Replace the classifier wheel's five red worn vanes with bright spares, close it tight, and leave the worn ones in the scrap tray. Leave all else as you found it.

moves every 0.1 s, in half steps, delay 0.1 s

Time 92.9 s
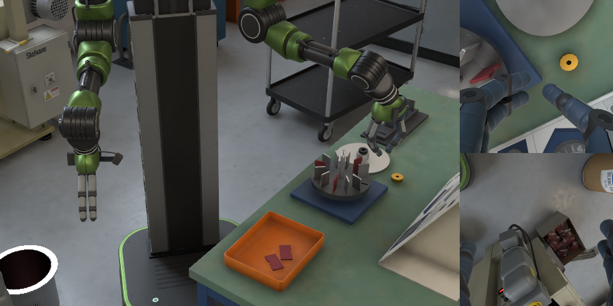C534 R415754571501596473511473404126t500425646i512574647m488574647e414678654 L602743618498600494598503521013t500515645i512485647m488485647e522678674

L545506645503454503500
L542506647503456505500
L540508648501456504500
L540508648501456504500
L538510648501456502500
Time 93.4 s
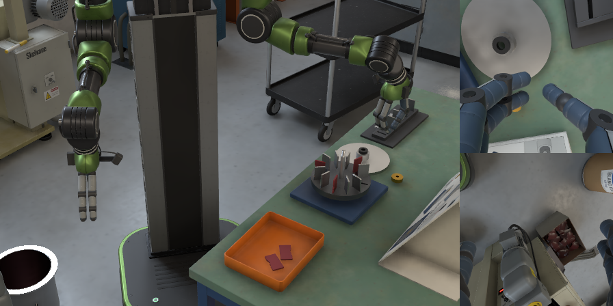C534 R415754571501596473511473404126t500425646i512574647m488574647e414678654 L612745648496600494585507552013t500515645i512485647m488485647e520678675

L536512641501458502500
L534516630501462504500
L525522603503470505500
L518524569503480503500
L508520538
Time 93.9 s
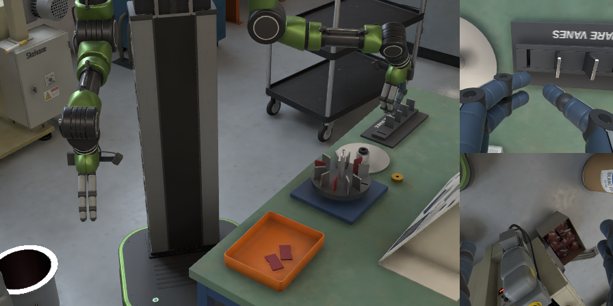C534 R415754571501596473511473404126t500425646i512574647m488574647e414678654 L620748678494599492565510575013t500515645i512485647m488485647e527678674

L503510518
hold
hold
hold
hold
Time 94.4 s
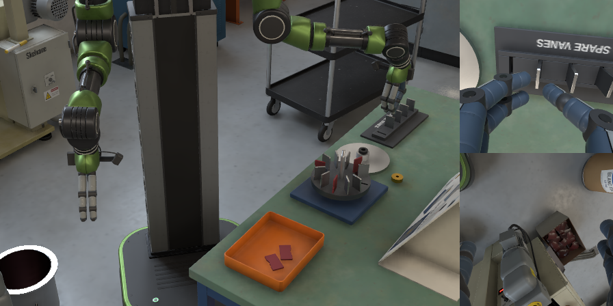C534 R415754571501596473511473404126t500425646i512574647m488574647e414678654 L621750681494600493563509577013t500515645i512485647m488485647e528678674

L498500501500498500500
hold
hold
hold
L498508501
L498520501
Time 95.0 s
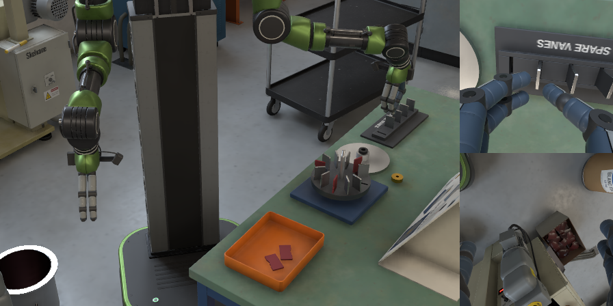C534 R415754571501596473511473404126t500425646i512574647m488574647e414678654 L621751681494600493563509577013t500515645i512485647m488485647e528678674

L497530503
L495536503
L498534501
L498528501t500496500i500505500m500505500
L498516501t500495500m500506500
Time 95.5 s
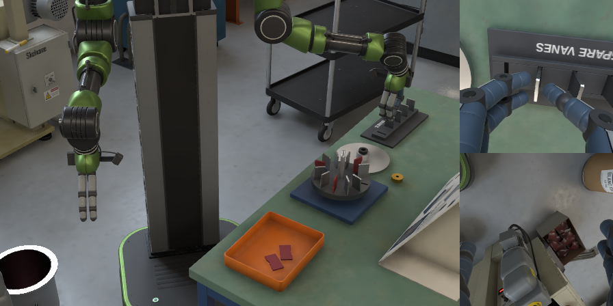C534 R415754571501596473511473404126t500425646i512574647m488574647e414678654 L621757681494600493563509577013t500515645i512486647m488485647e529678674

Li500506500m500506500
L499502502t500495500i500506500m500506500
Lt500495500i500506500m500506500
Lt500499499i500501499m500502499
L499496502t500494497i500505497m500506497
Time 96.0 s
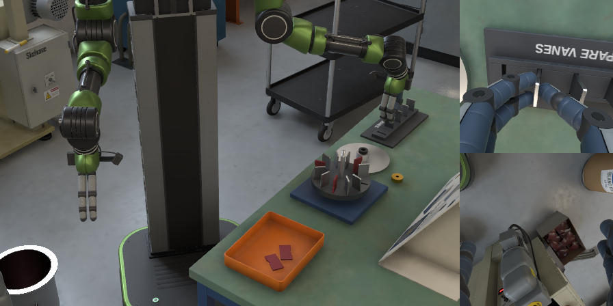C534 R415754571501596473511473404126t500425646i512574647m488574647e414678654 L621759681494600493563509577001t500510646i512492648m488492648e530678674

L498486501t500488494i500509495m500510495
L498472499t500484492i500512494m500512494
L497458497
L493448490i500512495m500513494
L481448464498498501500
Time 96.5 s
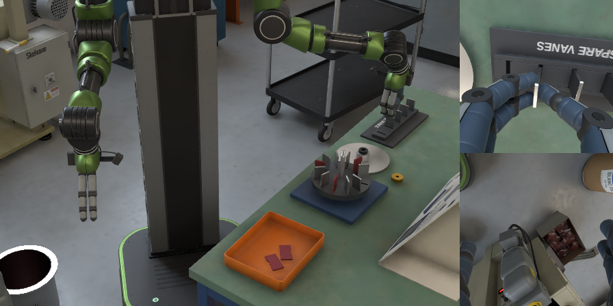C534 R415754571501596473511473404126t500425646i512574647m488574647e414678654 L620753681494600493563509577000t500508645i512493646m488493647e528678674

L471452434498494499500
L459460401500492500500
L450466382500490500500
L444468372499488502500
L443470370498488501500
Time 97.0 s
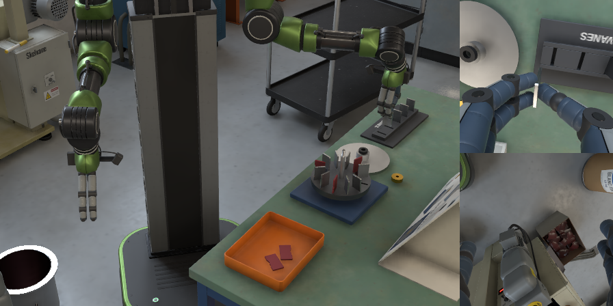C534 R415754571501596473511473404126t500425646i512574647m488574647e414678654 L613745663495600493559509580000t500508645i512493646m488493647e523678674

L443472370499488502500
L443472368498488501500
L444472366498488501500
L443472368498488501500
L443472368499488502500
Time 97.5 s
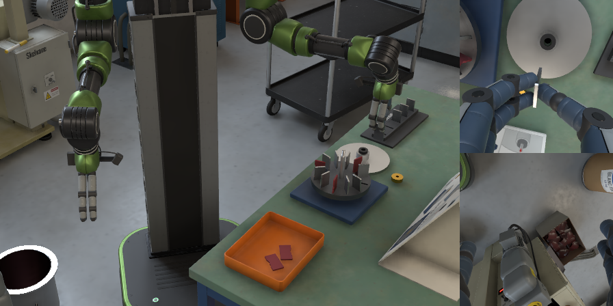C534 R415754571501596473511473404126t500425646i512574647m488574647e414678654 L601739634496600492551509585000t500508645i512493646m488493647e523678674

L445472369498488501500
L445472370496488499500
L448476380493488496500
L455484400490490493500
L466496426489492495500
